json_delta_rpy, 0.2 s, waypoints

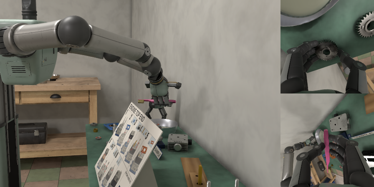R 669 -65 249, 30 65 -69, -20 -67 -72, 7, tips 0 -14 144, 23 11 145, 0 11 145, -23 10 146. L 645 444 19, 0 0 -100, -95 31 0, 57, tips 0 36 145, 23 -32 146, 0 -39 147, -23 -29 146. Base. Camera 581 -1436 512, -2 99 -17, 100 2 1

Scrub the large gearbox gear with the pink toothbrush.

{"right": {"position": {"x": -2.5, "y": 3.5, "z": 13.9}, "rotation": {"roll": 0.1, "pitch": 0.0, "yaw": 0.0}, "grip": 0.00, "thumb": {"thumb_x": 0.0, "thumb_y": 32.9, "thumb_z": -19.6}, "index": {"index_x": 0.0, "index_y": -20.1, "index_z": -10.0}, "middle": {"middle_x": 0.0, "middle_y": -22.2, "middle_z": -11.8}, "ring": {"ring_x": 0.0, "ring_y": -20.9, "ring_z": -11.0}}, "left": {"position": {"x": 0.6, "y": -0.2, "z": 23.4}, "rotation": {"roll": 0.0, "pitch": -0.1, "yaw": 0.0}, "grip": 0.33, "thumb": {"thumb_x": 0.0, "thumb_y": -19.2, "thumb_z": -4.1}, "index": {"index_x": 0.0, "index_y": 8.5, "index_z": -1.4}, "middle": {"middle_x": 0.0, "middle_y": 19.1, "middle_z": -3.1}, "ring": {"ring_x": 0.0, "ring_y": 5.1, "ring_z": -0.8}}, "base": {"forward": 0.0, "left": 0.1, "turn_left": 0.0}}
